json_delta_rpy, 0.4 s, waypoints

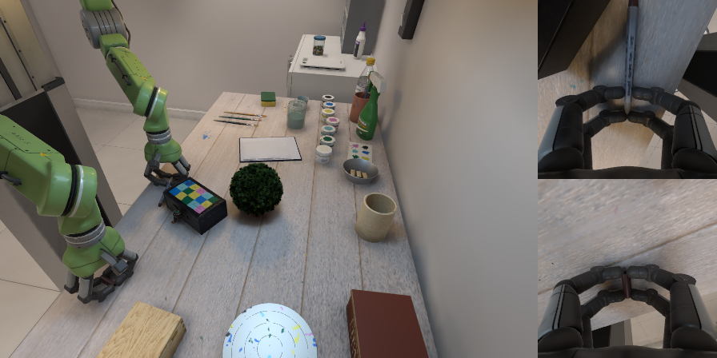R 255 -271 -4, -6 -5 -100, -35 -94 6, 3, tips 19 -11 128, 18 7 129, -18 10 130, -18 -10 129. L 234 58 -4, 1 -1 -100, -98 -19 0, 6, tips 18 12 130, 18 -10 130, -18 -7 129, -18 8 129. Camera 619 -521 533, -13 77 -63, 98 18 2

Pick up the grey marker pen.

{"right": {"position": {"x": 14.0, "y": -4.7, "z": 15.0}, "rotation": {"roll": 0.1, "pitch": 0.3, "yaw": 0.1}, "grip": 0.00, "thumb": {"thumb_x": 0.0, "thumb_y": 4.3, "thumb_z": -2.0}, "index": {"index_x": 0.0, "index_y": -9.2, "index_z": -4.6}, "middle": {"middle_x": 0.0, "middle_y": -13.0, "middle_z": -7.9}, "ring": {"ring_x": 0.0, "ring_y": 11.0, "ring_z": -5.0}}, "left": {"position": {"x": -1.2, "y": 18.5, "z": 2.3}, "rotation": {"roll": 0.2, "pitch": 0.2, "yaw": -7.1}, "grip": 0.00, "thumb": {"thumb_x": 0.0, "thumb_y": -2.5, "thumb_z": -0.7}, "index": {"index_x": 0.0, "index_y": 4.8, "index_z": -2.3}, "middle": {"middle_x": 0.0, "middle_y": 3.6, "middle_z": -1.9}, "ring": {"ring_x": 0.0, "ring_y": -3.6, "ring_z": -2.0}}}
